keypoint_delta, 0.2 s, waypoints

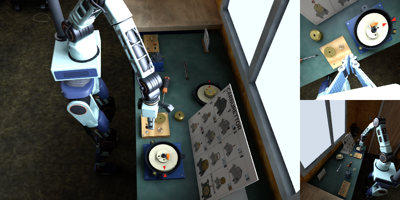R -4 1055 693, 1 100 0, -16 0 -99, 2. Camera 1160, -1 78 62, 100 1 0

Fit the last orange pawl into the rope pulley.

R505500483494500494506500502
